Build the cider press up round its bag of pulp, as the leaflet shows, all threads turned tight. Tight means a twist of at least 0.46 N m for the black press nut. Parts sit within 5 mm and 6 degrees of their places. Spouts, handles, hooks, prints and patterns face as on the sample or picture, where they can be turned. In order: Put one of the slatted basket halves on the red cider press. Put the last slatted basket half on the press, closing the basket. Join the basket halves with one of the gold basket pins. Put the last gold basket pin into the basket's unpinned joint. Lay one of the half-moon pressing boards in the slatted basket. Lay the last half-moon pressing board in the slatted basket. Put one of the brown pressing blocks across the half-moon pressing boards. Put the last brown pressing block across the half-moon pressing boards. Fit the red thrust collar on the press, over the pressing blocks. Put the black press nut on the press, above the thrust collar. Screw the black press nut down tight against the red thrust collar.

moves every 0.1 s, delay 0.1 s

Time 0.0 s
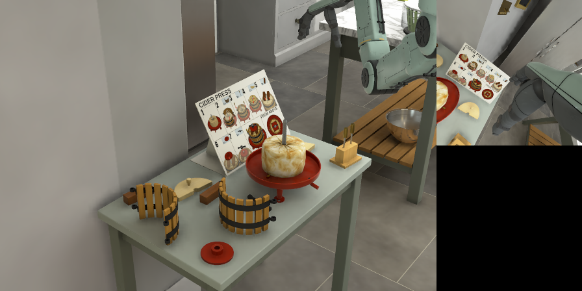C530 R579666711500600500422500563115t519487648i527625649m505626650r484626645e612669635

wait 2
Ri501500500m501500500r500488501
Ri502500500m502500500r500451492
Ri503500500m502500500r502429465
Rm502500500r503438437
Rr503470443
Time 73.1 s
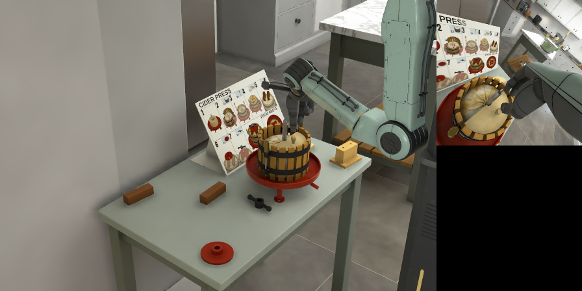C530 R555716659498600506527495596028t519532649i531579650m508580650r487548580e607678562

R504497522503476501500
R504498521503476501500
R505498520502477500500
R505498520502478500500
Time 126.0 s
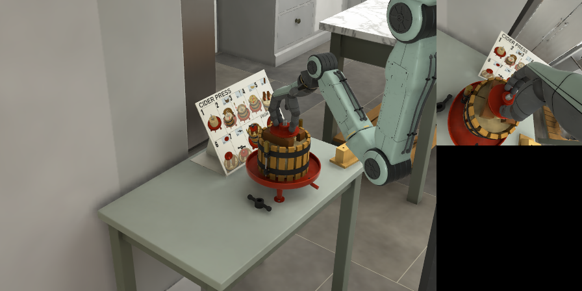C530 R547718659500600500441500581041t519525649i531586650m508586649r486548577e603704571

R500495500
R500489499i500501500m500502500
R499482497500498500500
R496479493501494499500
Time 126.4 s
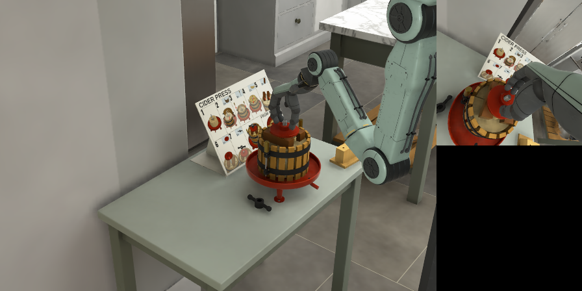C530 R547714658500600500441500581042t519525649i531586650m508587649r486548580e603703572

R489488483503485498500i500501500
R482500473506476497500
R479508467507471497500
R478513465507469496500
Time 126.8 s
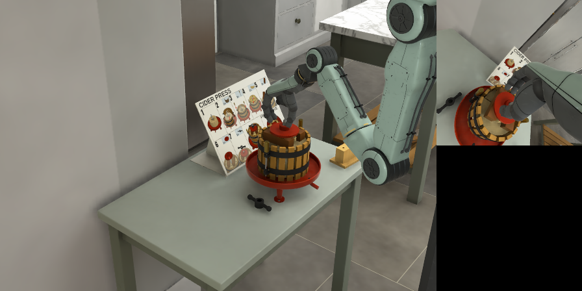C530 R541711650503600507421498562043t519525649i531587650m508588649r486548580e602703572

R478517465507469496500
R479522466506469497500
R481530468506471498500
R483537471505474499500
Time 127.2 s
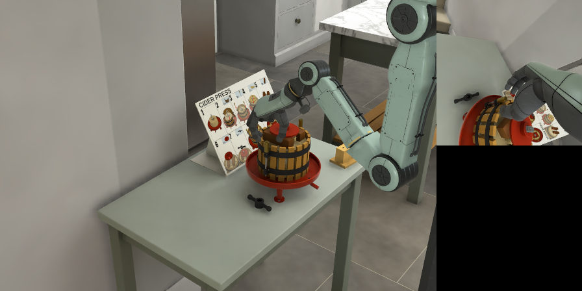C530 R531719636503598520402499520043t519525649i531587650m508588649r486548580e606704566

R486544476504479500500
R489547481504484501500
R492549484503486501500
R493548486503487501500
